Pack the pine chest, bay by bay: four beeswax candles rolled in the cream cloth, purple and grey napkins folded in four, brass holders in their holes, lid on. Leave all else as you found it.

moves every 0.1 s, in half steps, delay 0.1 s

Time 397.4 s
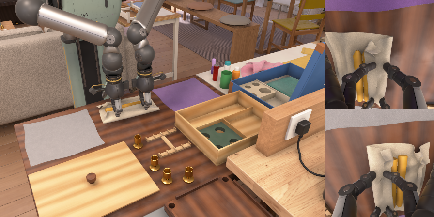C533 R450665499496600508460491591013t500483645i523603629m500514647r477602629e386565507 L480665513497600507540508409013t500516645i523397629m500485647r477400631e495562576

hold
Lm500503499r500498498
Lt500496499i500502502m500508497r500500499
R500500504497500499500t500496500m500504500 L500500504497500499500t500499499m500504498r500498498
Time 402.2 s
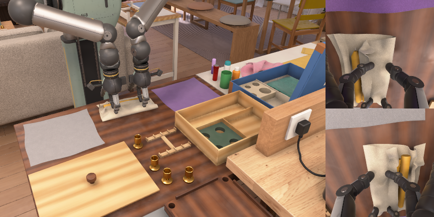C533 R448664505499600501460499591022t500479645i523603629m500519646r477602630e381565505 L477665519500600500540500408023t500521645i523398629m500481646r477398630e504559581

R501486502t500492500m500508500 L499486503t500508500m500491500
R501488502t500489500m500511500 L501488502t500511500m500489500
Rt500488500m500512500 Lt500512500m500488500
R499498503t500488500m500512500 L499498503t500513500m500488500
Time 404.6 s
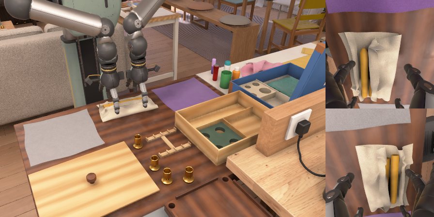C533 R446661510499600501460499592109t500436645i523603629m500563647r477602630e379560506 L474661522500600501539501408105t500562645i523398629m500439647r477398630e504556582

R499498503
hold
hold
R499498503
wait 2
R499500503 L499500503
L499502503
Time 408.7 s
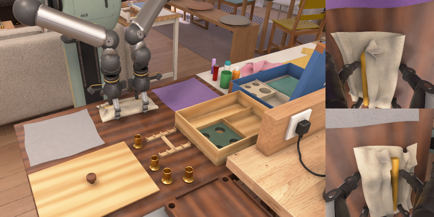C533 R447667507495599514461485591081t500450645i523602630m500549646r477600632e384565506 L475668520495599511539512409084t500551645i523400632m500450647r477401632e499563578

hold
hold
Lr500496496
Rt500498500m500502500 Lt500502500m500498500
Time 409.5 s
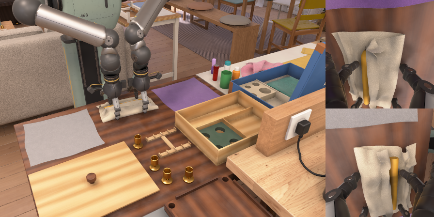C533 R447666507495599514461485591084t500449645i523602630m500550647r477599632e384565506 L475667520495599511539512409087t500553645i523400632m500449647r477402633e499563578

R501472502 L500472504
R501472502 L501470502
R499476503 L501476502r500496496
R499482503 L499482503
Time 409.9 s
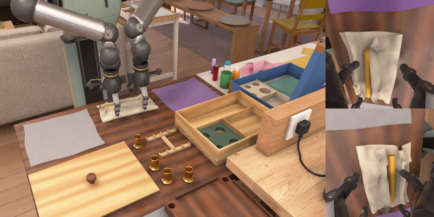C533 R447661507495599513461486591084t500449645i523602630m500550647r477599632e383562506 L475661520495599511539512409087t500553645i523400632m500448647r477402633e499559579

R499488503 L499488503
hold
Lr500496496
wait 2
Rt500504500m500496500r500503497 Lt500496500i500497497m500503500r500495495
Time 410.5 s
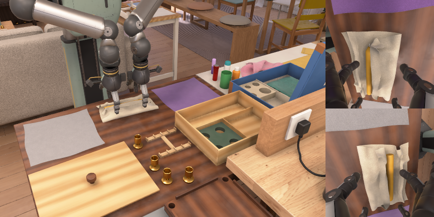C533 R447659507495599514461485591084t500449645i523602630m500550647r477599632e382561507 L475660520495599511539512409087t500553645i523400632m500448647r477403634e499558579

Rt500508500m500493500 Lt500493500m500507500
Rt500511500m500490500 Lt500490500m500510500
Rt500510500m500489500 Lt500490500i500497497m500512500
Rm500488500 Lm500512500
Rt500505500m500488500 Lt500494500m500512500
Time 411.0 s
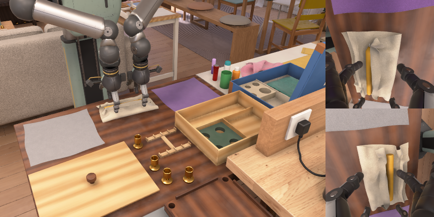C533 R447659507495599514461485591067t500457645i523602630m500541647r477599633e382561507 L475660520495599511539512409070t500545645i523401632m500457647r477402633e499558579

Rt500506500m500488500 Lt500495500m500512500
Rt500509500m500488500 Lt500493500m500512500
Rt500511500m500488500 Lt500491500m500512500
Rt500512500m500488500 Lt500489500m500512500
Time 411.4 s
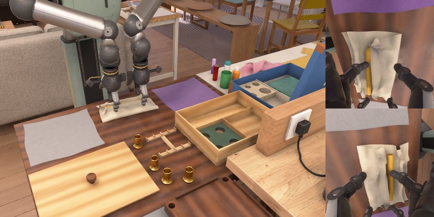C533 R447659507495599514461485591047t500464645i523602630m500528647r477599633e382561507 L475660520495599511539512409050t500539645i523401632m500471647r477402633e499558579

Rt500512500m500488500 Lt500488500m500512500
Rt500512500m500489500 Lt500488500m500512500
Rt500512500m500495500 Lt500488500m500506500
Rt500510500 Lt500488500m500505500
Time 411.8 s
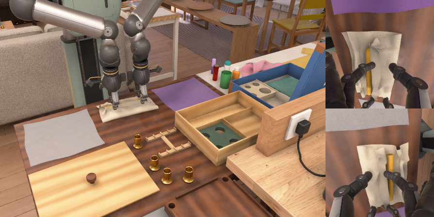C533 R447659507495599514461485591024t500475645i523602630m500516647r477599633e382561507 L475660520495599511539512409028t500529645i523401632m500483647r477402633e499558579

Rt500504499i500499501m500493498r500503497 Lt500488500
Rt500501500i500501499m500498500r500504496 Lt500497499i500497497m500507498r500496496
Rt500503500 Lt500499500i500496497m500501500r500495496
Rt500503499i500501500m500498499r500504496 Lt500498500
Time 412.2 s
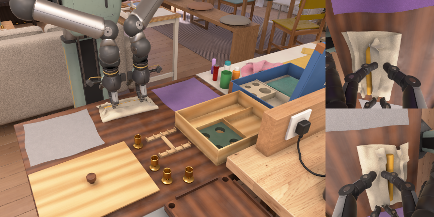C533 R447659507495599514461485591007t500484645i523602630m500509646r477598633e382561507 L475660520495599511539512409008t500515645i523401633m500490647r477402633e499558579

Rt500508497i500496504m500490495r500502499 Lt500497499m500502499
Rt500502500i500499500m500501500r500504496 Lt500492497i500501500m500510495r500500499
Rt500501500m500499500 Lt500498500i500499499m500499500r500498498
Rt500504499i500499501m500494498r500499500 Lt500498500i500499500m500501500r500499499
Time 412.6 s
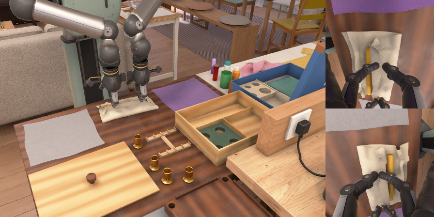C533 R447659507495599514461485591000t500489643i523600631m500505644r477599632e382561507 L475660520495599511539512409002t500513644i523398630m500494645r477399631e499558579

Rt500499501i500503497m500504502r500502498 Lt500496499i500503503m500505498r500499499
R501498502t500500501i500503498m500505502 Lt500500501i500500499m500496501r500496496
Rt500499501i500504496 L501498502
Lr500496496
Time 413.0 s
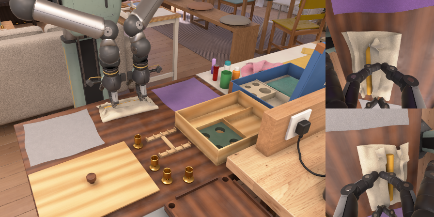C533 R447659507495599514461485591002t500488644i523599632m500508646r477601630e382561507 L475660520495599511539512409000t500511644i523400632m500495645r477402633e499558579

Li500498498
R501500502 L501500502
Li500498498
L501500502
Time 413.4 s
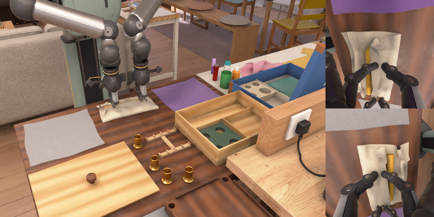C533 R447659506495599514461485591004t500488645i523602629m500510647r477602629e383561507 L475660520495599511539512409005t500512645i523402633m500490646r477402633e499558579

R501500502 L503498501503500501500
R502500499 Li500498498r500496496
L501500502
L503500501i500497497
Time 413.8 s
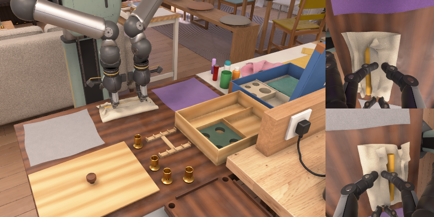C533 R447660506495599514461485591005t500488645i523602629m500510647r477602629e383561507 L476660520495599512539513409005t500512645i523404635m500490646r477402633e498558578

R501500502 L503500501e489492496
Li500495496r500494494e487490496
R501500502 L501498502
Lr500496496
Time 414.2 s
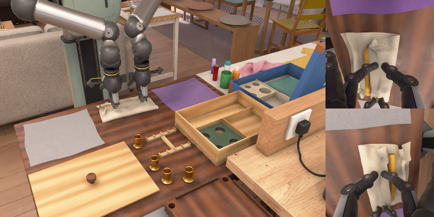C533 R447660506495599514461485591005t500488645i523602629m500510647r477602629e383561507 L476660520495599512539513409005t500512645i523405635m500490646r477402633e497557578

R503498501501500502500 L503498501501500502500i500496496r500496496
R503500501 Li500496497e488496495
L501500502r500496496
Li500496496
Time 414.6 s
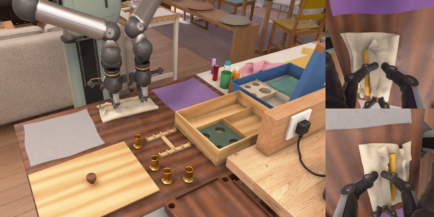C533 R448660506494599514461485591005t500488645i523602629m500510647r477602629e384562507 L476660519494599513539514409005t500512645i523401632m500490646r477402633e496556578

Li500498498
L501498502
Lr500496496
hold
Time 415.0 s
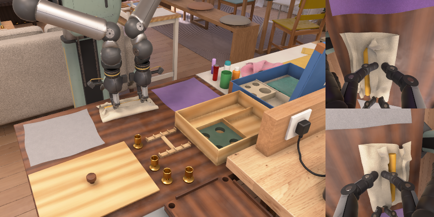C533 R448660506494599514461485591005t500488645i523602629m500510647r477602629e385562507 L477660519494599513539514409005t500512645i523397629m500490646r477402633e496556578

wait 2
Lr500494494
hold
R501500502 Lr500496496
Lr500496496
R499498503
L501500502r500496496
hold
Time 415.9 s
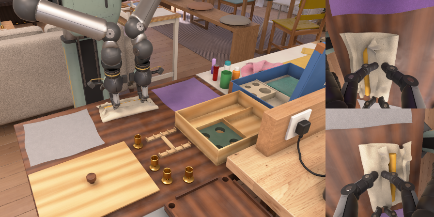C533 R448660506494599514461485591005t500488645i523602629m500510647r477602629e385562507 L477660519494599513539514409005t500512645i523397629m500490646r477402633e496556578

R501502502 L499502503
R500504500 L499504503502500499500
R500508500 L501508502r500496496e485504492
R500510500 L501510502
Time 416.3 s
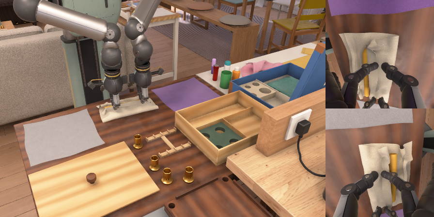C533 R448661505494599514461485591005t500488645i523602629m500510647r477602629e385562507 L477661519494599514539515409005t500512645i523397629m500490646r477402633e495557577

R501512502 L501510502501500502500
R501512502 L501512502
R501512502 L503512501r500494494e487508491
R501508502503500501500 L503508501502500499500e485506492
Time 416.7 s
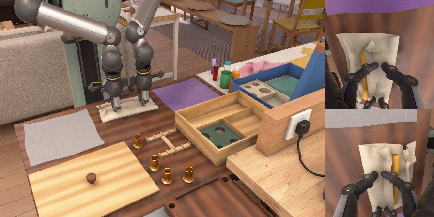C533 R448664505494599514461485591005t500488645i523602629m500510647r477602629e385564507 L477664519494599514539516409005t500512645i523397629m500490646r477402633e494558576

R501504502 L501504502
R500502500500500500500 Lr500496496
R499500503 L501500502
hold
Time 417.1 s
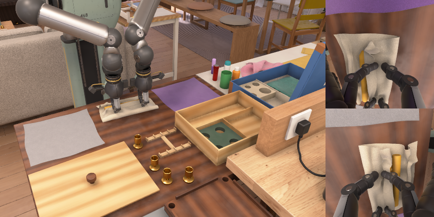C533 R448665505494599515461484591004t500489644i523602629m500510647r477602629e386565507 L477665518494599515539516409004t500512645i523397629m500490646r477401632e492558576

hold
Rt500499501
Lr500496496
R499500503t500494501m500504500 L500500504501500502500t500505500m500496500
R498502505503500501500t500490501m500507500 L498500505t500510500m500492500
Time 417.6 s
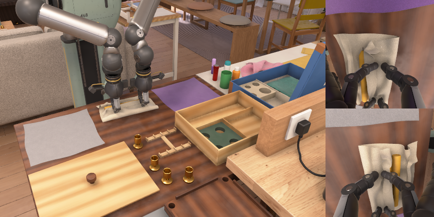C533 R448665505494599515461484591004t500489645i523602629m500510647r477602629e386565507 L477665518494599515539516409004t500511645i523397629m500490646r477402633e492558576

R499502507505500502500t500485500m500510500 L497500508503500501500t500515500m500490501
R497500508t500480500m500512500 L497500508503500501500t500519500m500488501r500496496e488500495
R497502508t500476500m500516500 L497502508t500522499m500488500e495498498
R500500500t500476500m500516500 L501502502500500500500t500512501m500499500
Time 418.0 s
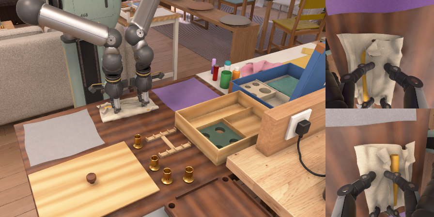C533 R448664506493598518461481590019t500481644i523602629m500519646r477602629e386565507 L477664519493598516539517409022t500520643i523397629m500480646r477402633e492557576

R501500493t500475502m500511500 Lt500503503
Rt500489501m500508500 L504508503505498497500t500495502r500494494
Rt500496501m500504500 L506516512511502504500t500495503m500503500
Rt500501501
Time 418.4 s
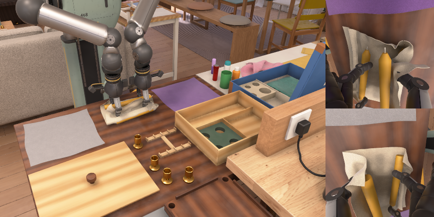C533 R448665506494598517460482590057t500460644i523602629m500535646r477602629e386565507 L477665520495599515540516410030t500526644i523397629m500478646r477402633e493558576

Rt500502501 Lr500496496
Rt500502501
hold
hold
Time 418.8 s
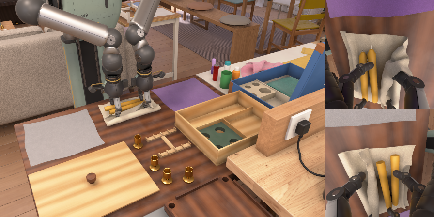C533 R448665506493598517461481590057t500461645i523602629m500536646r477602629e386565507 L478665520494598517540518410025t500522645i523397629m500480646r477401632e492558576

Rt500501500
Lr500496496
hold
hold
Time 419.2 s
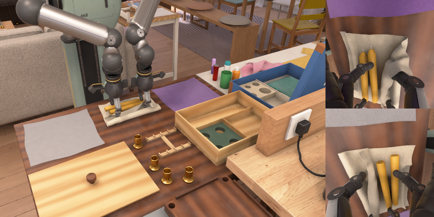C533 R448665506493598518461481590057t500462645i523602629m500536646r477602629e386565507 L478665520494598517540518410025t500522645i523397629m500480646r477402633e492558576

hold
Lr500496496
hold
hold
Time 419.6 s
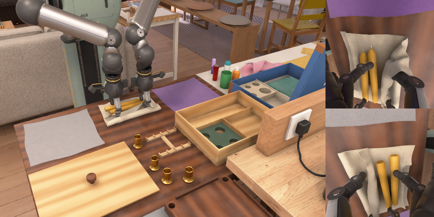C533 R448665506493598518461481590056t500462645i523602629m500536646r477602629e386565507 L478665520494598517540518410025t500522645i523397629m500480646r477402633e492558576

hold
L502496504497500499500r500496496e508506503
L503492505495498498500e520506508
L504488507493498499500e526502511
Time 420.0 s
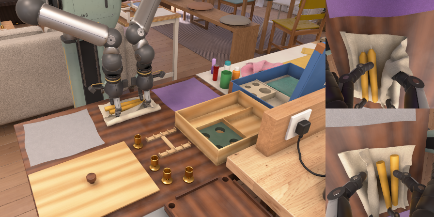C533 R448665506493598518461481590056t500462645i523602629m500536646r477602629e386565507 L478664520495599516540517410025t500522645i523397629m500480646r477402633e493558576

L505486506490498498500
L506488508492498497500r500496496
L503490505495498498500
hold
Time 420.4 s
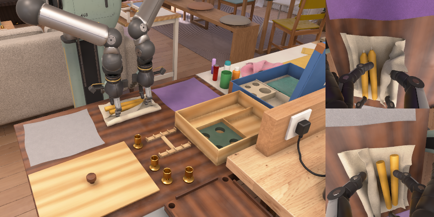C533 R448665506493598518461481590056t500462645i523602629m500536646r477602629e386565507 L480662521496599510542511410025t500522645i523397629m500480646r477402634e499556579

L499498503
hold
Lr500496496
L499498503498500501500
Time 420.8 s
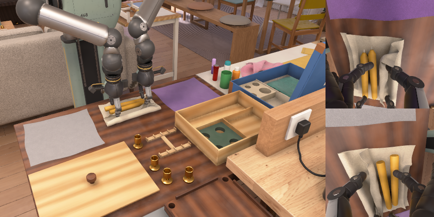C533 R448665506493598518461481590056t500462645i523602629m500536646r477602629e386565507 L479662521496599509542510410025t500522645i523397629m500480646r477403634e500556580

hold
hold
hold
Lr500496497
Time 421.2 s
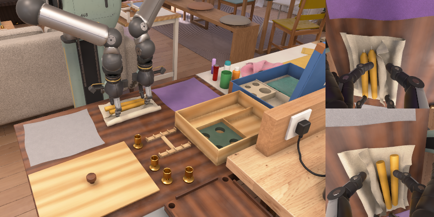C533 R448665506493598518461481590056t500462645i523602629m500536646r477602629e386565507 L479662521496600509542510410025t500522645i523397629m500480646r477403634e500556580

hold
Lt500499500r500495495
L503498501t500495500m500504500
L504498498
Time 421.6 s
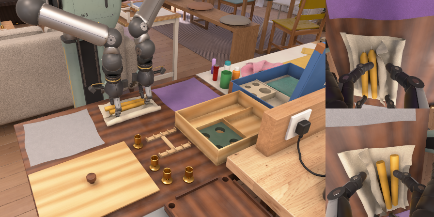C533 R448665506493598518461481590056t500462645i523602629m500536646r477602629e386565507 L479662521495600509542510410024t500522645i523397629m500480646r477401632e500556580

L503500496t500495500m500505500
L501500497t500495500m500505500
L501498497t500495500m500505500
L503498496t500495500m500505500
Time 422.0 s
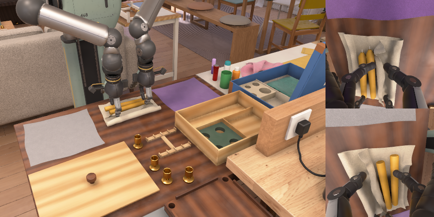C533 R448665506493598518461481590056t500462645i523602629m500536646r477602629e386565507 L480662519495600509542510410013t500516645i523397629m500485647r477402633e500556580

L503500496t500495500m500505500
L504500498t500495500m500505500
L504498498t500495500m500505500
L501498497t500495500m500505500
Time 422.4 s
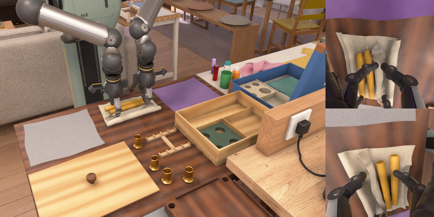C533 R448665506493598518461481590056t500462645i523602629m500536646r477602629e386565507 L481662518495600509542510410002t500511645i523397629m500491647r477402633e499557579

L501498497t500499500m500502500
L502498499t500496498i500502502m500507497r500497497
Lt500492497i500506505m500512495r500500499
Lt500491496i500506505m500514494r500503503
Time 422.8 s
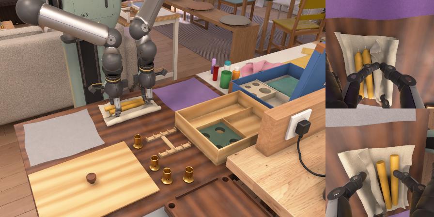C533 R448665506493598518461481590056t500462645i523602629m500536646r477602629e386565507 L481662517495600509542510410000t500508645i523398629m500494646r477402634e498557579

Lt500496499i500506505m500506498r500506504
Lt500497499i500506505m500504498r500502502
Lt500498499i500506505
Li500504503m500504498r500501500
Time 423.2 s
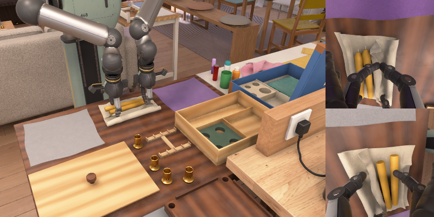C533 R448665506493598518461481590056t500462645i523602629m500536646r477602629e386565507 L481662517495600509542510410000t500508645i523405635m500494647r477408637e498557579

Li500501500r500501500
R499496503 Lt500501499i500497497m500500499r500498498
R499492503 Lt500510500i500493494m500491500r500492495
R499484503 L502494504t500516500m500484500r500490493
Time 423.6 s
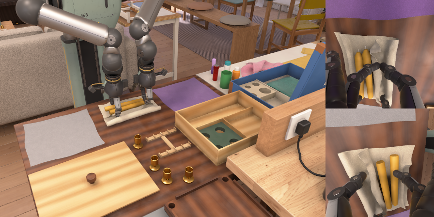C533 R448665506493598518461481590056t500462645i523602629m500536646r477602629e386565507 L481662517495600509542510410000t500509645i523410639m500493646r477407637e498557579

R499474503e505482504 L502492504t500516500i500492494m500484500r500491493
R497460504e504466507 L503486505
R496450506e502462508 L504482507m500495500
R483452515496498505500e495462507 L506478508t500502500i500496496
